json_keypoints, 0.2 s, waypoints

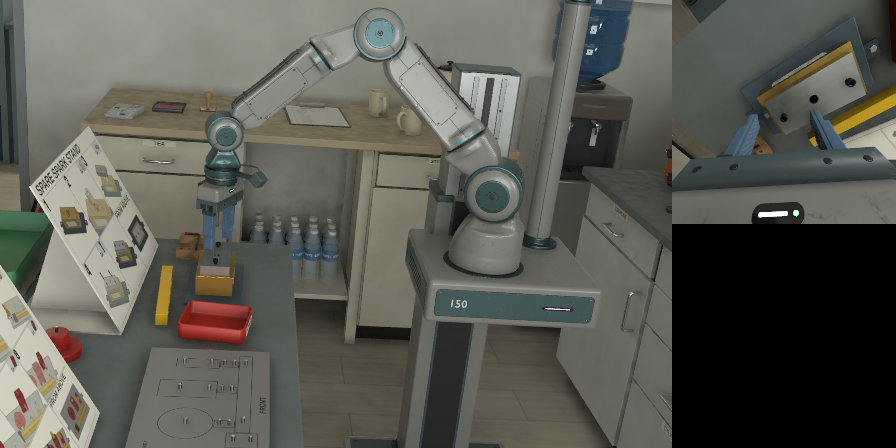R 31 -546 88, 0 -1 -100, 90 -43 1, 64. Base. Camera 1688 -458 734, -94 8 -34, 6 99 9
{"arm": {"points": [30.3, -544.7, 207.9, -7.6, -527.9, 87.6, 68.6, -563.9, 88.1]}, "base": [0.0, 0.0, 0.000]}

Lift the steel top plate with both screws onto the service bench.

{"arm": {"points": [30.3, -544.7, 207.9, -12.1, -525.7, 87.6, 73.2, -566.1, 88.2]}, "base": [0.0, -0.1, 0.000]}
